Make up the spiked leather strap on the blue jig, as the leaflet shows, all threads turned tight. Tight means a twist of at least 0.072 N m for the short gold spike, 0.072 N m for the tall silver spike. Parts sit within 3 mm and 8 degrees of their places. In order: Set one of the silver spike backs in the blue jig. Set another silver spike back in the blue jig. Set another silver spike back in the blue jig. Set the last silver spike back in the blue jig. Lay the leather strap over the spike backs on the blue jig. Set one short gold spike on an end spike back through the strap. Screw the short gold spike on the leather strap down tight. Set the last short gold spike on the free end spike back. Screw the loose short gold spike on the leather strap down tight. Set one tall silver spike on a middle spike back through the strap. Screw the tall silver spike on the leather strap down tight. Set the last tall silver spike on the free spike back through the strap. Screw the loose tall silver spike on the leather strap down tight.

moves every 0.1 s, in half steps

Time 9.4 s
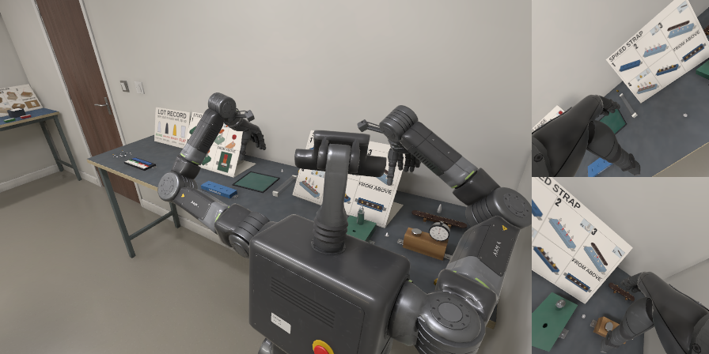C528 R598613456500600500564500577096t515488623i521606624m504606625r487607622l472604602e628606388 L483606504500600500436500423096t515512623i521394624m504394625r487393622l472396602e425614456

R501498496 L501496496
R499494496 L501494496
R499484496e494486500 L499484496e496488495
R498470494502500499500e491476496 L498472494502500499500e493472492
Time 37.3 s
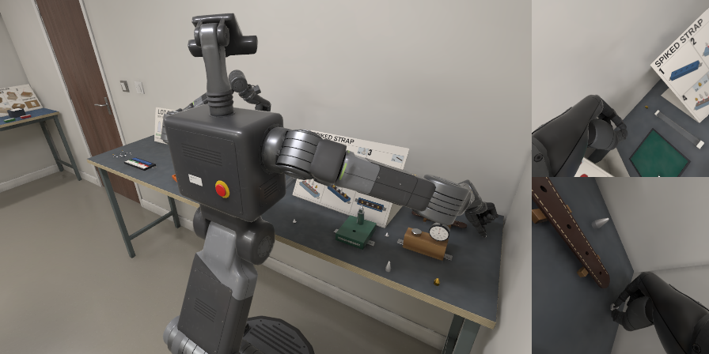C528 R677671453541587471558500581000t515535624i516557626m506544574r490540566l479539560e595597394 L494600572500600500422500437000t515458624i517447626m506456569r490460561l478460556e405588551

Rt500505500i501494500
Rt500505500
Rt500505500i500497499
Rt500504498i500495498m500500499r500500499l500500499
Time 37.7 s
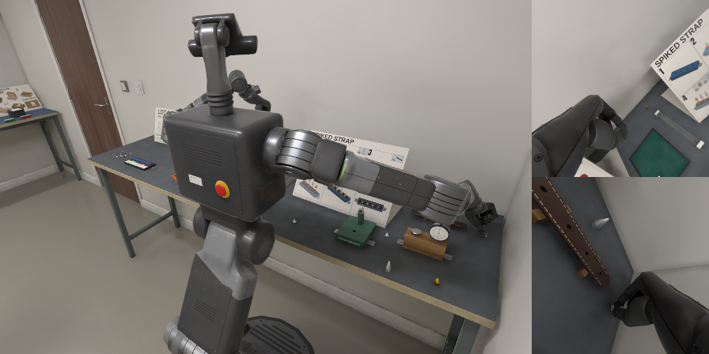C528 R677671453541587471558500581000t515540625i517551626m506544574r490540566l479539560e595597394 L494600572500600500422500437000t515458624i517447626m506456569r490460561l478460556e405588551

Rt500504498m500500497r500500498l500500498
Rt500503499i500499500m500500498
Rt501505499
Rt501506499m500500501
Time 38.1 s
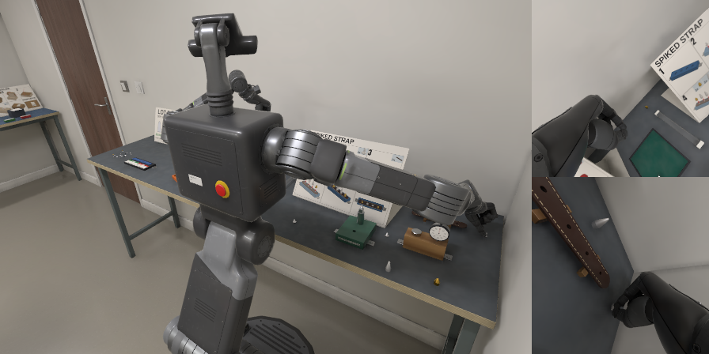C528 R677671453541587471558500581000t515539625i517551625m506544572r490540564l479539558e595597394 L494600572500600500422500437000t515458624i517447626m506456569r490460561l478460556e405588551

Rt501507499i501496499m500500499
Rr500501498l500500499
Rm500500498
Ri500496499
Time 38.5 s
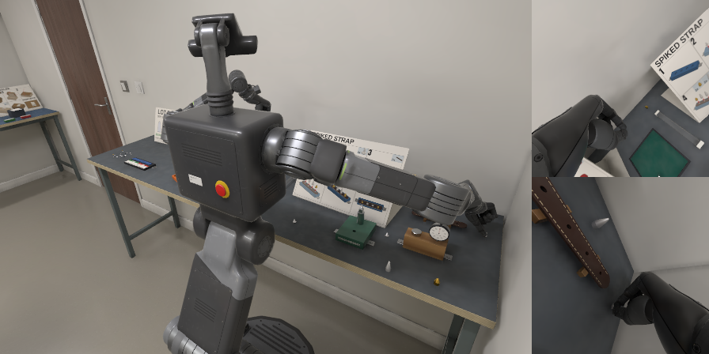C528 R677671453541587471558500581000t515541625i517552626m506544571r490541563l479539557e595597394 L494600572500600500422500437000t515458624i517447626m506456569r490460561l478460556e405588551

Rt500504498
Ri500497499
Rm500500501r500500501
Ri501497499
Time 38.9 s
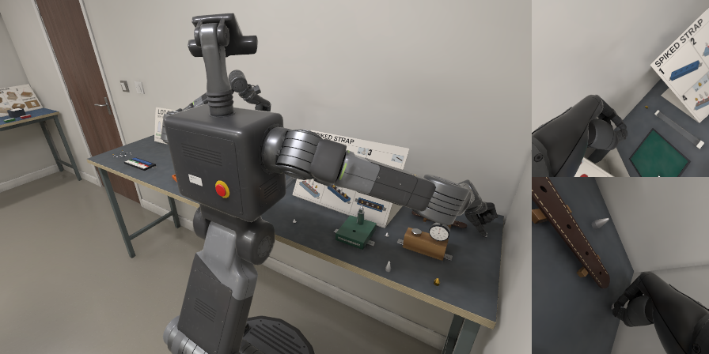C528 R677671453541587471558500581000t514540625i517551625m506544571r490541563l479539557e595597394 L494600572500600500422500437000t515458624i517447626m506456569r490460561l478460556e405588551

Rm500500501
Rt501504499m500500499
Rt501503499i500501500m500500501l500500501
Rr500500501
